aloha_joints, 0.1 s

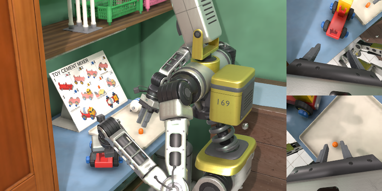R joints 93 52 -124 122 -118 37 23, 385 -131 56, 23 38 -90, 85 -53 0, 38. L joints -23 30 29 140 -112 94 -35, 295 265 119, 38 -45 -81, -77 -64 0, 86. Torso joints 392. Base. Camera -505 1361 913, 47 -79 -38, -86 -50 -1
[-0.407, 0.525, 0.504, 2.450, -1.961, 1.632, -0.609, 0.78, 1.616, 0.902, -2.167, 2.123, -2.054, 0.649, 0.395, 0.35, 0.392, 0.000, 0.000, 0.000]

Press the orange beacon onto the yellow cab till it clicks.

[-0.405, 0.527, 0.505, 2.451, -1.959, 1.635, -0.605, 0.78, 1.614, 0.900, -2.178, 2.106, -2.026, 0.625, 0.319, 0.35, 0.391, 0.000, 0.000, 0.000]
